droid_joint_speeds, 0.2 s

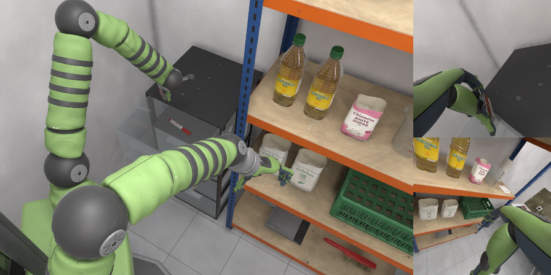R joints -60 36 -28 103 -42 32 67, 582 73 1092, 0 0 -100, 100 0 0, 118, tips 15 -28 141, 23 110 144, 6 110 144. L joints 40 17 6 123 84 -59 -39, 395 650 955, -4 20 -98, 20 -96 -21, 65, tips 16 0 146, 23 -80 144, 6 -81 144. Torso joints 501. Camera 317 -376 1956, 15 60 -79, 97 -24 0

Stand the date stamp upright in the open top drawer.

[0.00, 0.00, 0.00, 0.00, 0.00, 0.00, 0.00, 0.00, 0.000, 0.000, 0.000, 0.000, 0.000, 0.000, 0.000, 0.000, 0.000, -0.16, 0.00, 0.06, 0.22, 0.47, -0.39, 0.47, 0.58, 0.000, 0.000, 0.000, 0.000, 0.000, 0.000, 0.000, 0.000, 0.000, 0.000]
